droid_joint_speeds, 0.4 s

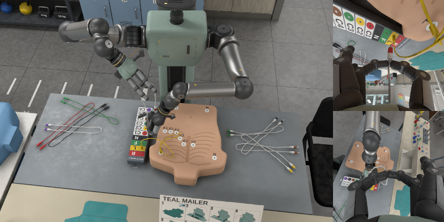R joints 135 48 -90 94 -70 49 145, 512 -115 542, 17 68 -72, 92 16 37, 0, tips 0 -10 130, 23 77 145, 0 4 132, -23 78 145. L joints 89 16 -84 105 -63 -8 13, 492 -141 174, 16 -52 -84, 96 29 0, 1, tips 0 12 129, 23 -82 143, 0 -7 131, -23 -83 143. Torso joints 679. Base. Camera 1401 4 1571, -59 -3 -81, -3 100 -2

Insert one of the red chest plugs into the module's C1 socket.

[-0.28, 0.21, 0.04, 0.38, 0.23, -0.25, 0.12, 1.00, 0.000, 0.000, 0.000, 0.000, 0.000, 0.000, 0.000, 0.000, 0.000, 0.000, 0.000, 0.000, -0.14, -0.24, -0.18, 0.28, -0.04, -0.58, 0.75, 1.00, 0.000, 0.000, 0.000, 0.000, 0.003, 0.000, 0.000, 0.000, 0.000, 0.000, 0.002, 0.001, 0.000, 0.000, 0.000, 0.000]
